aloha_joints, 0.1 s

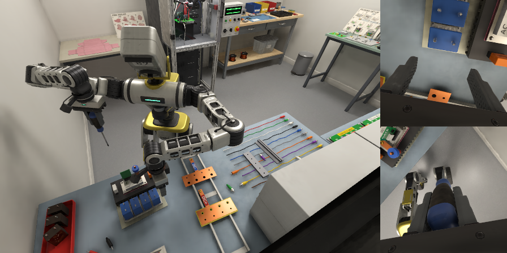R joints 132 51 -92 120 -51 103 -109, 299 -180 298, 0 0 -100, 3 -100 0, 29. L joints 99 32 -96 100 -83 87 12, 438 104 112, 0 0 -100, -83 -56 0, 76. Torso joints 392. Base. Camera 795 281 807, -72 -10 -69, -15 99 0
[1.724, 0.560, -1.684, 1.753, -1.451, 1.512, 0.207, 0.69, 2.299, 0.891, -1.602, 2.088, -0.897, 1.795, -1.908, 0.26, 0.392, 0.000, 0.000, 0.000]

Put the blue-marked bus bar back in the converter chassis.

[1.747, 0.730, -1.720, 1.945, -1.458, 1.500, 0.203, 0.71, 2.301, 0.888, -1.600, 2.084, -0.894, 1.798, -1.907, 0.00, 0.391, 0.000, 0.000, 0.000]
